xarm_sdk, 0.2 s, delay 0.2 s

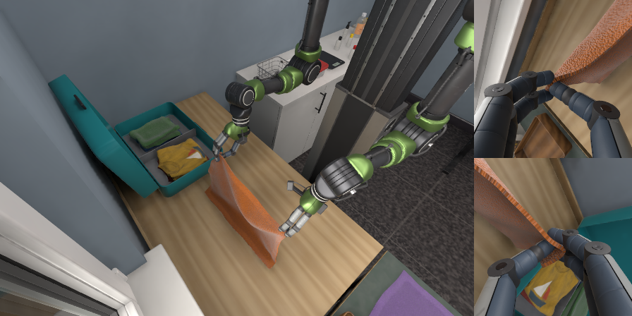R 492 -171 260, 70 0 -71, 66 -37 65, 0, tips 0 -5 144, 12 2 147, -12 2 146. L 492 173 259, 70 0 -71, -66 -37 -65, 0, tips 0 4 142, 12 -7 144, -12 -5 145. Base. Camera 805 310 942, -41 -49 -77, -79 61 3
right.set_servo_cartesian([491.7, -170.9, 259.6, 137.7, -15.2, 74.0])
right.set_gripper_position(0)
right.move_thumb(0.0, -5.2, 144.3)
right.move_index(11.5, 2.3, 147.2)
right.move_middle(-11.5, 1.7, 146.2)
left.set_servo_cartesian([491.6, 173.4, 259.3, -137.6, -15.2, -74.1])
left.set_gripper_position(0)
left.move_thumb(0.0, 3.7, 141.9)
left.move_index(11.5, -7.0, 144.2)
left.move_middle(-11.5, -5.3, 144.8)
base.move(0.0, 0.0, 0.0)

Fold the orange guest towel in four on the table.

right.set_servo_cartesian([437.5, -171.4, 233.0, 143.8, -13.9, 72.5])
right.move_thumb(0.0, 26.0, 122.8)
right.move_index(11.5, -24.9, 129.4)
right.move_middle(-11.5, -24.4, 129.8)
left.set_servo_cartesian([436.5, 174.1, 232.4, -143.6, -13.5, -72.6])
left.move_thumb(0.0, -20.5, 125.4)
left.move_index(11.5, 11.8, 134.2)
left.move_middle(-11.5, 14.9, 133.9)
base.move(0.0, -0.1, 0.0)
